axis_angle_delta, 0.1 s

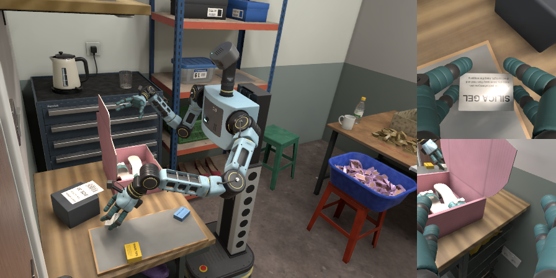R 455 -277 213, 66 74 -15, 75 -64 16, 112, tips 19 -66 131, 19 66 131, -19 66 131, -19 -66 131. L 666 330 76, 59 -22 -78, -36 -93 -1, 31, tips 18 25 130, 19 -22 129, -19 -37 131, -19 37 131. Base. Camera 769 1182 823, -43 -78 -45, -90 43 9

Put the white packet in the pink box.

right position: -0.1 0.0 0.0; rotation: -0.15 -0.85 -0.51 0.1
left position: -5.9 -3.8 3.5; rotation: -0.02 0.01 -1.00 12.0; gripper: 3.1; thumb: 0.0 0.0 0.0; index: 0.0 0.1 0.0; middle: 0.0 1.4 -0.2; ring: 0.0 -1.4 -0.2
base: 0.0 0.0 0.0
